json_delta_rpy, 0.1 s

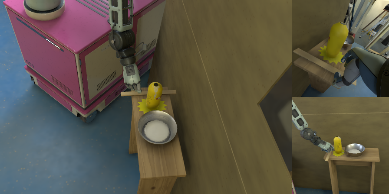R 310 569 581, -23 23 -95, 71 70 0, 21, tips 13 16 90, 14 62 91, 5 37 62, -8 34 55, -18 32 50. Camera 939 993 1496, -52 -32 -79, -62 78 9

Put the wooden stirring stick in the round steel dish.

{"arm": {"position": {"x": -1.2, "y": 0.7, "z": -3.0}, "grip": 0.25, "thumb": {"thumb_x": 0.5, "thumb_y": -3.5, "thumb_z": 0.5}, "index": {"index_x": -0.2, "index_y": 3.7, "index_z": 1.5}, "middle": {"middle_x": 0.2, "middle_y": 0.0, "middle_z": 1.6}, "ring": {"ring_x": 0.0, "ring_y": 0.0, "ring_z": 1.0}, "little": {"little_x": 0.0, "little_y": -0.4, "little_z": 1.2}}}
